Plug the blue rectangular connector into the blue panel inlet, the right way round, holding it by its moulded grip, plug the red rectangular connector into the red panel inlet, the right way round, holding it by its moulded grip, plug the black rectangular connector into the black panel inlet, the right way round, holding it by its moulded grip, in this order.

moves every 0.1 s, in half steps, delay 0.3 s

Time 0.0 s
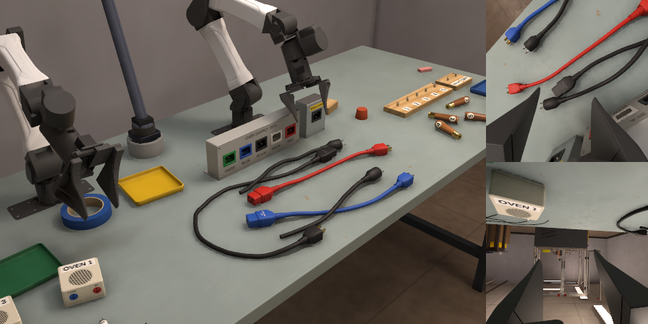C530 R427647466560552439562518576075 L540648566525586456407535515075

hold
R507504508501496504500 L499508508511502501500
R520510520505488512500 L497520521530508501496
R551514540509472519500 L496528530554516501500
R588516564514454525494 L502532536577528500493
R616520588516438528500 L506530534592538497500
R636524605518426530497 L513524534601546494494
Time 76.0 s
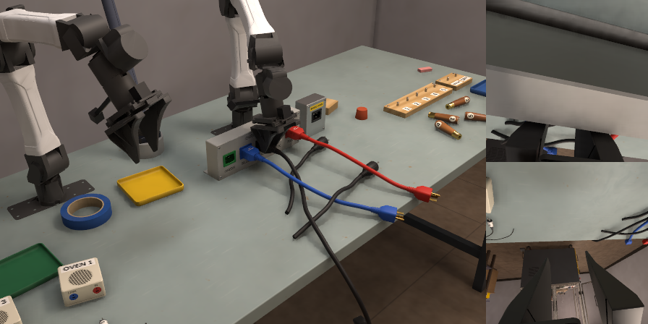C530 R449626482549580466557500582052 L512668561512598484576502565033

L566476387451498471500
L562476391454498471500
L536488437474498483500
L508500485495500494500
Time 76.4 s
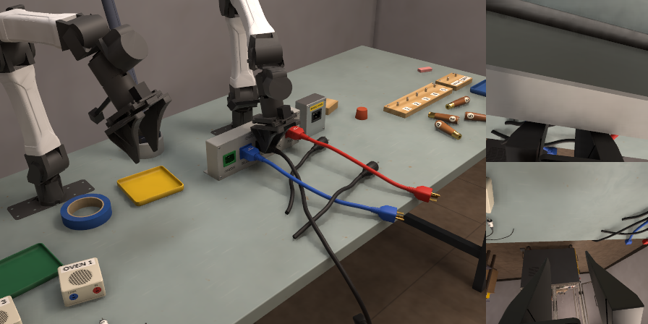C530 R449626482549580466557500582052 L512668561512598483575502566033

L502502496499500496500
L503502497500500497500
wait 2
R524504497499500496500 L506502492
R551510498495500491497 L506502492496500495515
R596522507495496488500 L506500495499500496500
R632532518493490485492 L504498499500500497500
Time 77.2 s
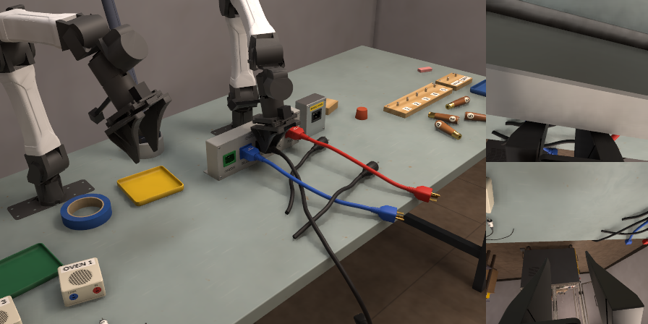C530 R450627483549580466557500582052 L512668561511598484576502565033

R655544527495486485500 L504488507504502499500
R666550533495482485492 L504474510508504501500
R672556539497480487500 L505452512510504502500
R673562543498478489493 L508430506511506504500
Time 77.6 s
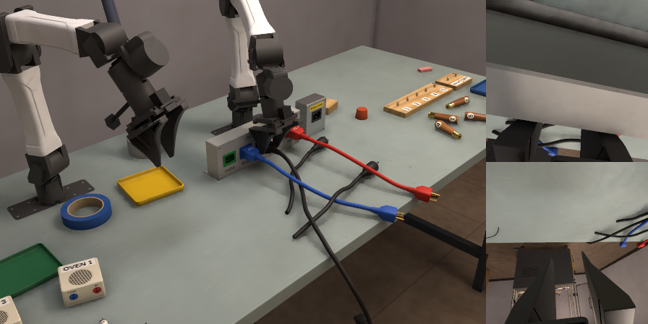C530 R463633486552580469551500586042 L512667560512598483576502565048

R670566546498474491500 L520416493507508502500
R667568549499470493493 L539412474500512500497
R662570550500470494500 L570432447489518494500
R657570549500470497493 L600460423482524489491
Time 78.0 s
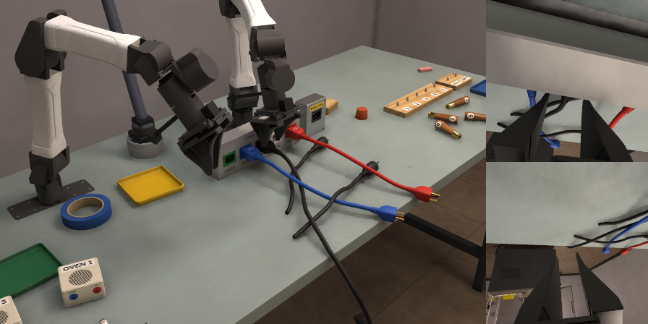C530 R487643494556579475540500591027 L514658558513598483577502564048

R648574549500472500500 L629490407477526486500
R637576548500474500495 L646510397474528483491
R619576540499478496500 L655520392472524480500
R596574531499484493500 L654528393472522480493
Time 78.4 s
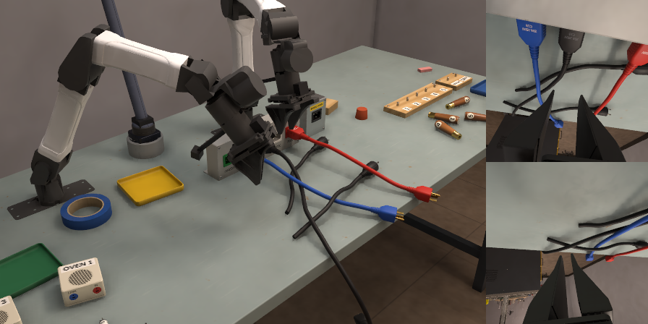C530 R514655502561578484526499596006 L530650548516596476580502560028

R564576519 L636544403472516480500
R538570510 L612560416472510480500
R518552506498496494500 L582578436476504484500
R504534507499496496500 L559586452481500487500
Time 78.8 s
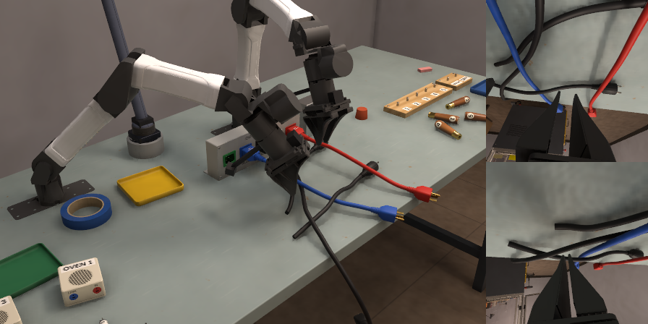C530 R526666507562577488520499598006 L549655537520592466584501555020

R493516517499494496500 L539584466486500491500
R482504529499492496500 L524574476492500497500
R466496543499488498500 L518554481497500500500
R449498555500488503500 L517536483501500502500
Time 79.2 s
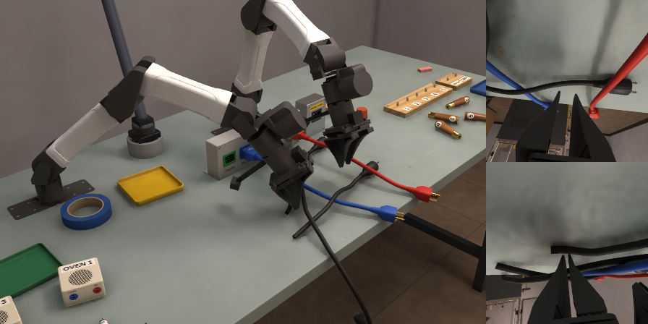C530 R527674508562578489519499598006 L558668532524589461584501554020

R442498558501486504500 L516518481503502503500
R439498558500488506500 L514506483503502503500
R438500557500488506500 L506494492504502505500
R435502556500490506500 L497482500505502506500
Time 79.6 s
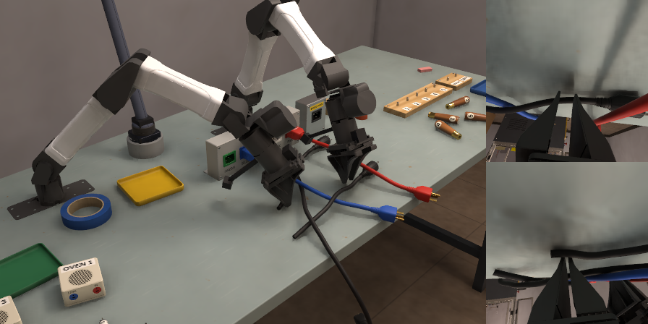C530 R520674514562578492514499599006 L561675530524589462583501555021

R435502551501492507500 L488460513507502508500
R436502545502494509500 L480438523509502508500
R444494533501496513500 L475412532
R453482519502500517500 L474390534509500508500
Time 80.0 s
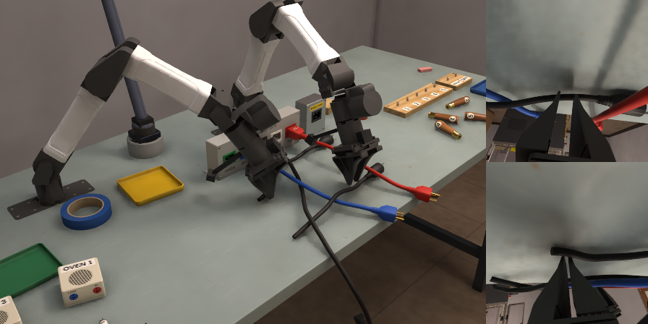C530 R510674523560580495508500600006 L562673528524589462583501555020

R463458503502504517500 L480374535508498506500
R467432486500506516500 L489370539507494505500
R461404470499510511500 L504380557504484502500
R448390458499514508500 L521400579500474497506
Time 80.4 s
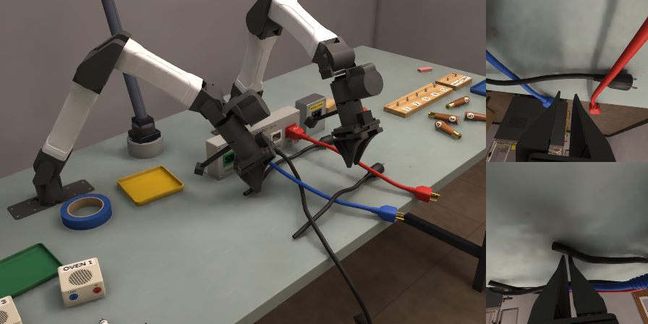C530 R504671526556583497506500600006 L562655529524589462583501555020

R425392441498522507500 L543424611498462494500
R402404429500528506508 L560442633494456490506
R378420418500532506500 L569456652492452488500
R359436411500536506511 L568464664494450490507
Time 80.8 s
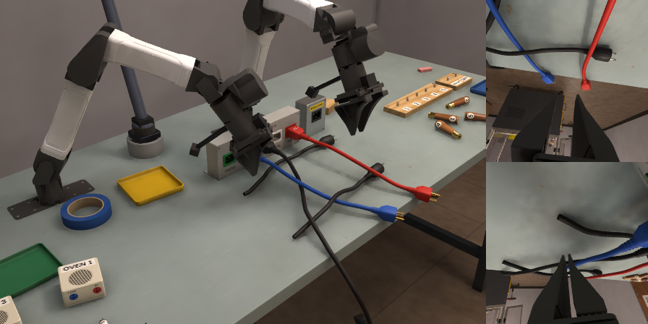C530 R501656521556582494511500599006 L565640537530588462578501562026

R350444410500538506500 L568466661491454489500
R346446414501538507510 L565466658489456491507
R349446417501536507500 L556466653491460492500
R351448420502532506510 L549466642492464494506
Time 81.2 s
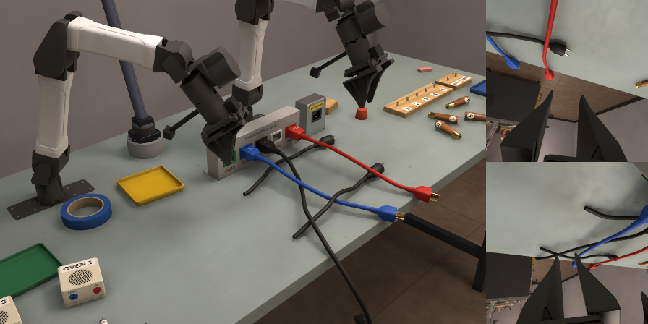C530 R484643508555582485526500596023 L575634562542585469560500580039

R355448422502530506500 L537470616493470495500
R365450427503528503509 L527478586495478497500
R391454438501524502500 L512484550497488500500
R421464455500518500500
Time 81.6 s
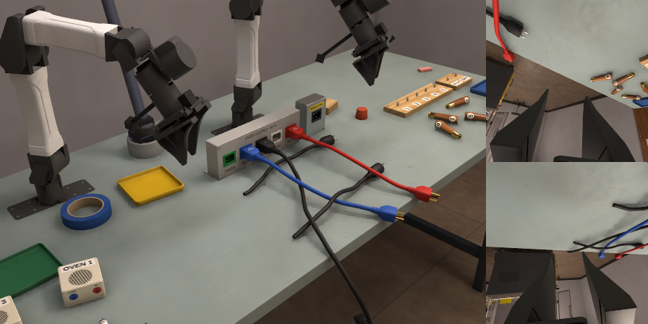C530 R463634494552581474545500589043 L584629585553582477539501592052

R452478475 L497496505498500501500
R475488490
L494500500
L494500500
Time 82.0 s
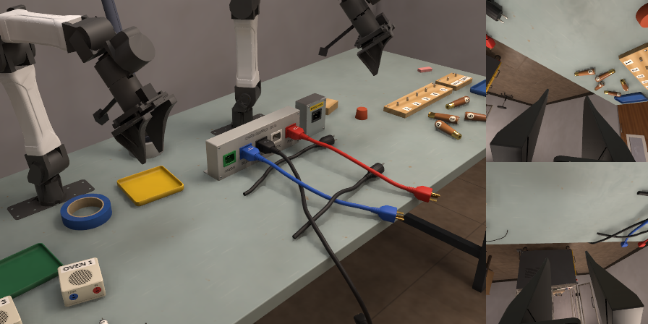C530 R449627484549580466556500583052 L586627592555581479533501594052

L495500497
L491506484500502500500
L487512466503504500497
L471524433504514502500
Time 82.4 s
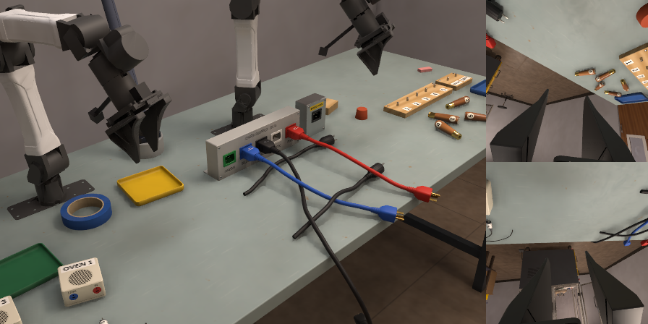C530 R449627483549581467556500583052 L586627592555581479533501594052

L456532400507522502494
L439542375507532505500
L429550360508536506494
L425554353508540506500
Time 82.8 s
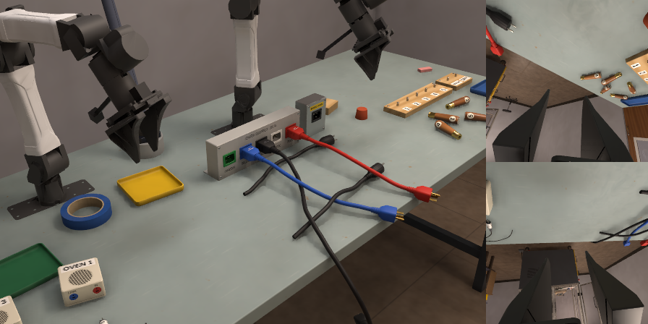C530 R449627484549581467556500583052 L580631581550583476543500590044

L424558349508540506495
L423556347508542506500
L419558348508542509494
L414556355509546511500
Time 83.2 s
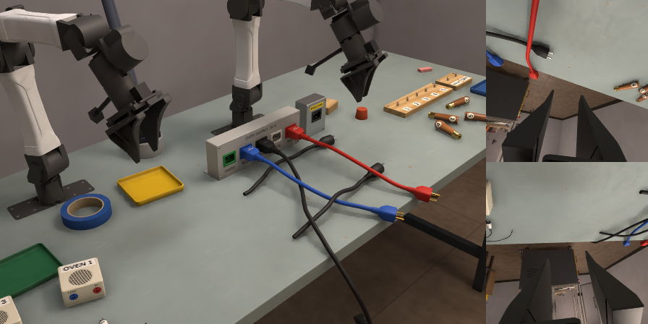C530 R449627484549581467556500583052 L567640558539587469563499578033

L408556360512550514495
L408554363513550515500
L407554366513550515494
L413556366512548514500
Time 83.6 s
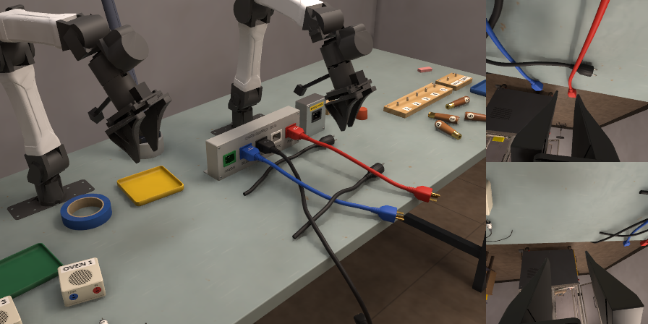C530 R449627484549581467556500583052 L556647538528590466578499562022

L420560368508544512494
L441570377500536506500
L461578394494528502500
L478588432
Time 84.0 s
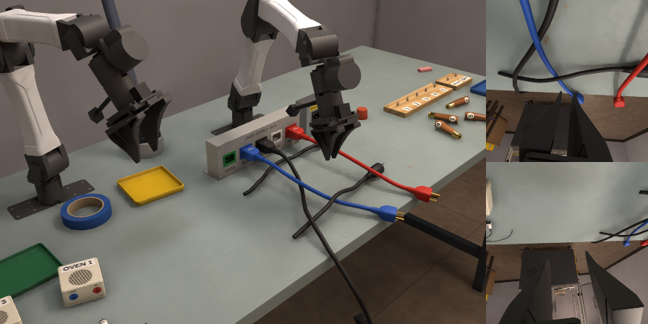C530 R449627484549581467556500583052 L543656513513593465592502539009

L493588458
L503574476496504498500
L510556481497502500500
L519536479500500500500
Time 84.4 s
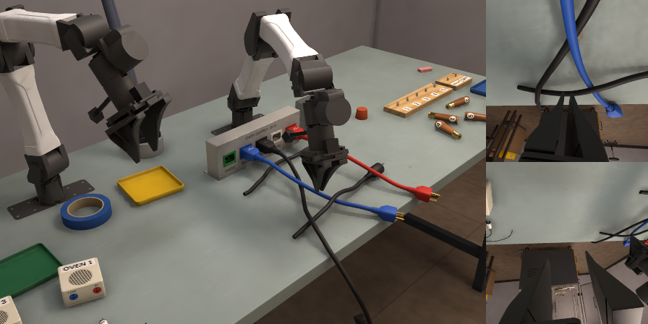C530 R449627484549581467556500583052 L538670505509593465595503532009

L520522480503500503500
R497498503 L521512479501498502500
L518506484
L510496494
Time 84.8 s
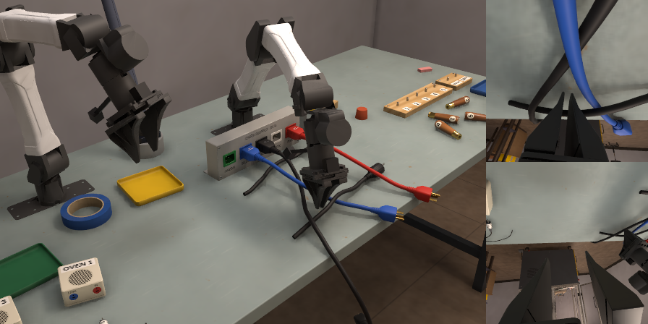C530 R449627484549581467556500583052 L541675501509593465595503532009

L504482502501500502500
L494464518
L485444534501502502500
L478414548497502500500
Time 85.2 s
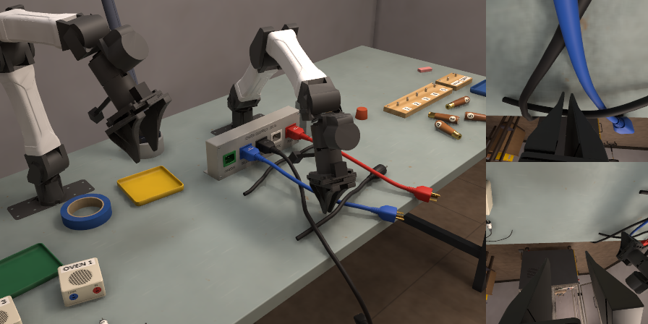C530 R449627484549581467556500583052 L543674499510593464594503533009

L476392558496502498500
L474382570492500497500
L473380585492498497507
L464386608492498497500
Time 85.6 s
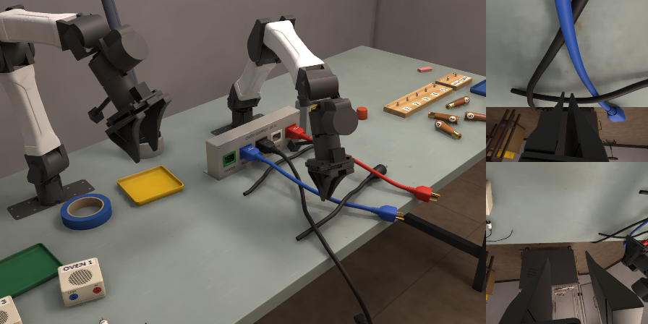C530 R449627484549581467556500583052 L541662505511592462594503533009

L457396627492496497512
L450404647495496497500
L449408655495494497512
L451412651495496497500
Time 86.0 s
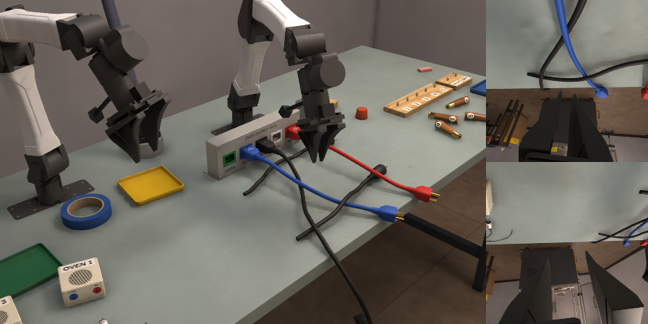C530 R449627484549581467556500583052 L537646517513589456594502534028

L455416640495496497512
L464432611496496498500
L474450580496498498500
L482474550
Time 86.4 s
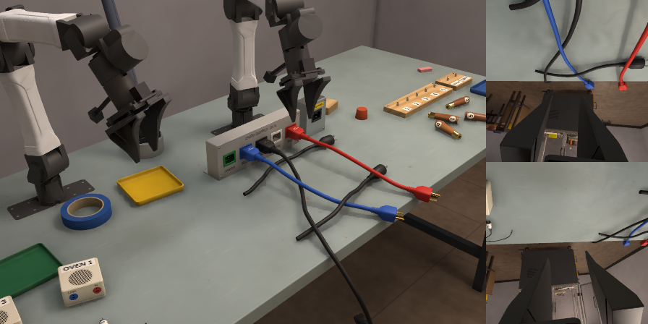C530 R449627484549581467556500583052 L529630538517585451594502535052

hold
hold
hold
hold
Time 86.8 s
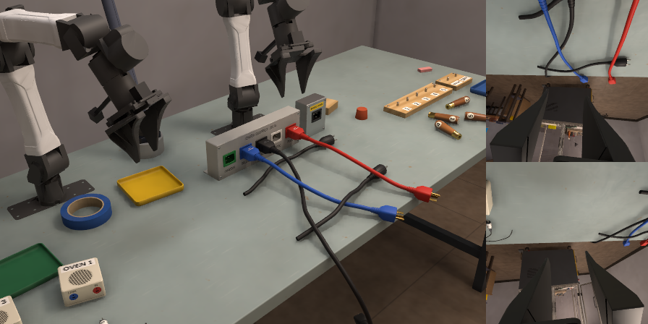C530 R449627484549581467556500583052 L526623547519583448593502536052

L498502507
hold
hold
hold
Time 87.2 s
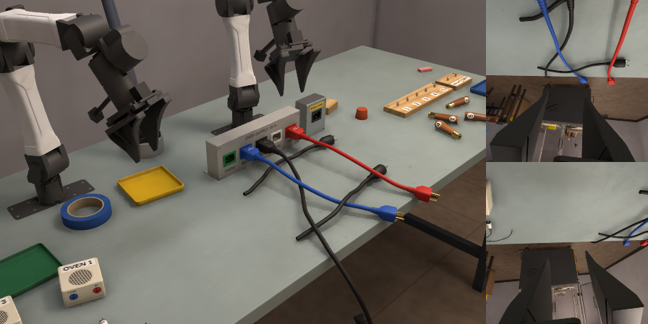C530 R449627484549581467556500583052 L526624548518584448593502536052

hold
hold
hold
hold
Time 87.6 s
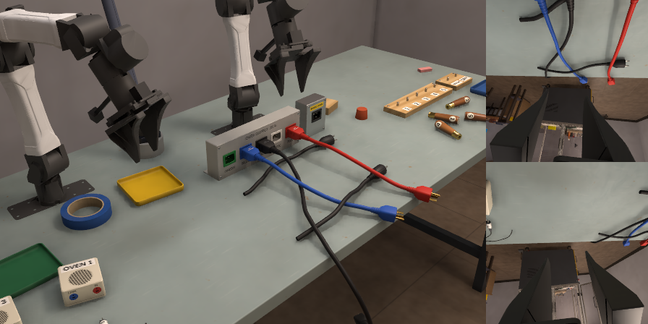C530 R449627484549581467556500583052 L526624548518584448593502536052

done
